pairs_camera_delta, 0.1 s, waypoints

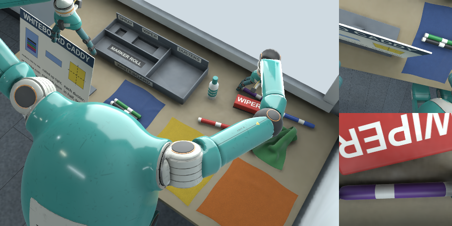R 357 -74 1529, -1 51 86, -83 -48 28, 126, tips 0 -74 146, 12 76 146, -12 76 145. L -324 -235 1259, -3 53 84, 91 36 -19, 126, tips 0 75 146, 12 -74 147, -12 -74 147. Base. Camera 1264, 3 -53 -85

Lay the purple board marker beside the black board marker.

R: position x=+0 y=+0 z=+0 grip=-12 thumb thumb_x=+0 thumb_y=+13 thumb_z=+3 index index_x=+0 index_y=-8 index_z=+2 middle middle_x=+0 middle_y=-11 middle_z=+3 | L: position x=+0 y=+0 z=+0 rotation rx=+0.4 ry=+0.1 rz=-0.1 index index_x=+0 index_y=+0 index_z=+0 middle middle_x=+0 middle_y=+1 middle_z=+0 | base forward=+0 left=+0 turn_left=+0.0
